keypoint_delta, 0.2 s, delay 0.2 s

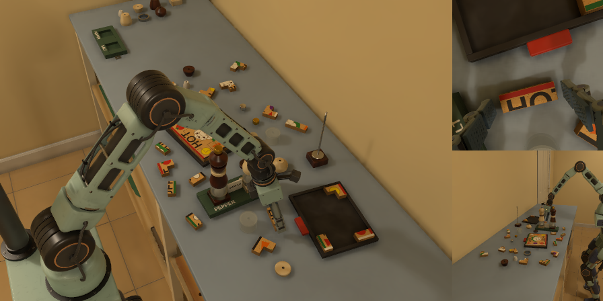R 142 1102 817, 23 97 6, 27 0 -96, 93. Base. Camera 1135, 0 72 70, 100 0 0

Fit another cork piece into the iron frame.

R499500500505500480495500521 B500500500
